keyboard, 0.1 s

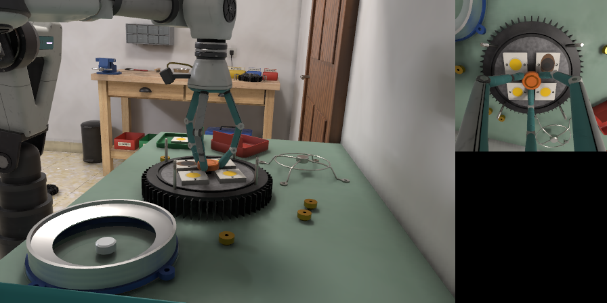R -29 231 703, 0 100 0, 27 0 96, 36, tips 0 -23 198, 22 13 199, -22 12 199. Base. Camera 294, 1 28 96, 100 -4 0

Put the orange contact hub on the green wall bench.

> r2 x1
